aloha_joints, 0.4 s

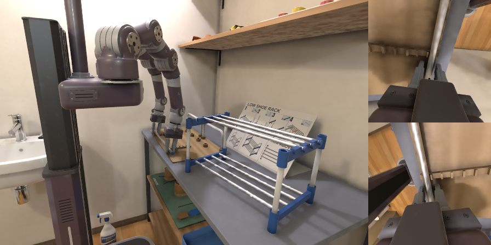R joints -43 71 35 54 17 29 -60, 323 100 25, -20 1 -98, 98 -4 -20, 27. L joints 37 69 36 59 -17 26 -113, 338 435 26, -20 1 -98, -98 5 20, 29. Torso joints 892. Base. Camera -12 -841 446, 39 88 -26, 92 -40 2
[0.646, 1.203, 0.634, 1.023, -0.302, 0.450, -1.980, 0.31, -0.750, 1.247, 0.611, 0.938, 0.303, 0.505, -1.054, 0.29, 0.892, 0.000, 0.000, 0.000]

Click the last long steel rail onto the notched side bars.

[0.646, 1.199, 0.689, 0.952, -0.291, 0.467, -1.992, 0.31, -0.749, 1.265, 0.605, 0.925, 0.302, 0.505, -1.055, 0.29, 0.892, 0.000, 0.000, 0.000]
